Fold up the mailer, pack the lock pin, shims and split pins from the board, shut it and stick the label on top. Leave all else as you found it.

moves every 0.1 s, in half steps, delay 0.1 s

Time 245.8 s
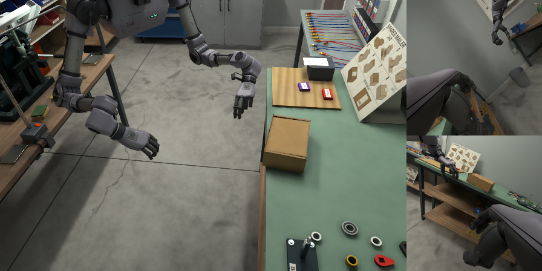C542 R435697452512596524598492484046t515517624i523577626m505578625r486578621l466578610e351664501 L532701509493590458528542586080t515502624i525408626m505405625r489460566l473462559e488675604

L555474559491462494500t500489500i499510500m500511500
L555474559489460494500t500489500i499510500m500511500
L553474556489460494500t500489500i499510500m500511500
L555474557489462494500t500490500i499511500m500511500
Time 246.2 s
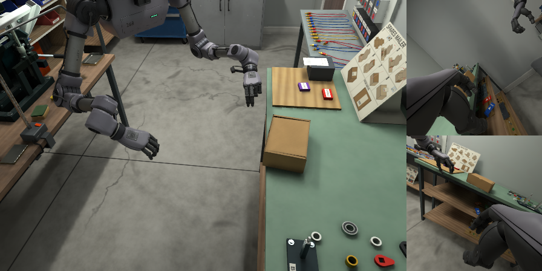C542 R435697452512596524598492484046t515517624i523577626m505578625r486578621l466578610e351664501 L546694522510587452503548587050t515487624i523423626m505420626r489460566l473462559e488674626

L555474557491462494500t500490500i499506500m500511500
L555474557491462494500t500491500i499506500m500505500
L555474557489460494500t500497500i500503500m500505500
L555474557489460494500m500501500
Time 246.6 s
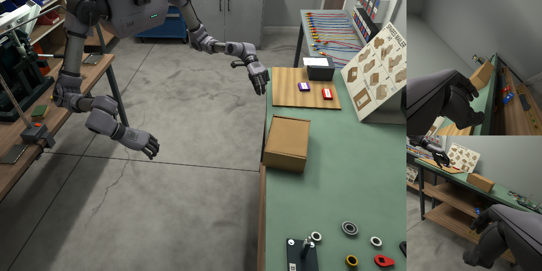C542 R435697452512596524598492484046t515517624i523577626m505578625r486578621l466578610e351664501 L558688534527583451481555582028t515475625i522432626m505431626r489460566l473462559e488671639

L555476557490462492500t500496499i500503499m500504499r500500499
L555476557491462492500t500499500i500500499m500501500r500500501
L559476560490460492500t500499500i500501500m500501500r500500501
L557476557489460494500i500499500m500499500
